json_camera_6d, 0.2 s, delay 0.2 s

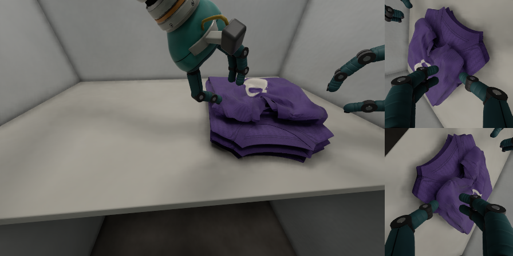R 298 -64 247, -47 34 81, -58 -81 1, 36, tips 0 -27 146, 12 26 147, -12 26 147. L 69 -84 265, 56 39 73, -66 75 11, 36, tips 0 27 146, 12 -26 147, -12 -26 147. Base. Head 10 38. Camera 245, 0 -79 -62
{"right": {"position": [0.298, -0.064, 0.247], "rotation": [-0.664, 0.470, -0.582, -0.583, -0.812, 0.009], "gripper": 0.036, "thumb": [0.000, -0.027, 0.146], "index": [0.012, 0.026, 0.147], "middle": [-0.012, 0.026, 0.147]}, "left": {"position": [0.069, -0.084, 0.265], "rotation": [0.504, 0.541, -0.673, -0.656, 0.747, 0.108], "gripper": 0.036, "thumb": [0.000, 0.027, 0.146], "index": [0.012, -0.026, 0.147], "middle": [-0.012, -0.026, 0.147]}, "base": [0.000, 0.000, 0.000], "head": [0.173, 0.665]}

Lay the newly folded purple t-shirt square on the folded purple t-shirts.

{"right": {"position": [0.286, -0.057, 0.248], "rotation": [-0.767, 0.401, -0.501, -0.493, -0.868, 0.060], "gripper": 0.037, "thumb": [0.000, -0.028, 0.146], "index": [0.012, 0.025, 0.147], "middle": [-0.012, 0.025, 0.147]}, "left": {"position": [0.080, -0.075, 0.264], "rotation": [0.631, 0.484, -0.606, -0.586, 0.810, 0.037], "gripper": 0.036, "thumb": [0.000, 0.027, 0.146], "index": [0.012, -0.025, 0.147], "middle": [-0.012, -0.025, 0.147]}, "base": [0.000, 0.000, 0.000], "head": [0.173, 0.665]}
